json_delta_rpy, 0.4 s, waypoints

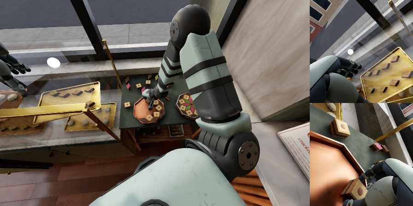R 471 -190 17, 2 -6 -100, 95 32 0, 25, tips 12 13 105, 12 65 105, 5 37 62, -8 34 55. L 471 167 393, 0 0 -100, -100 0 0, 81, tips 13 10 103, 18 -89 104, 3 -89 105, -11 -90 102. Base. Head -30 58. Camera 114 -34 615, 46 -26 -85, -50 -87 0

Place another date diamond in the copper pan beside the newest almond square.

{"right": {"position": {"x": 0.6, "y": -1.1, "z": 15.6}, "grip": 0.29, "thumb": {"thumb_x": 0.0, "thumb_y": 3.0, "thumb_z": 0.0}, "index": {"index_x": 0.0, "index_y": -2.0, "index_z": 0.0}, "middle": {"middle_x": 0.0, "middle_y": 0.0, "middle_z": 0.1}, "ring": {"ring_x": 0.0, "ring_y": 0.0, "ring_z": 0.1}}, "left": {"position": {"x": 0.0, "y": -0.1, "z": 0.0}}, "base": {"forward": 0.1, "left": 0.1, "turn_left": 0.0}}
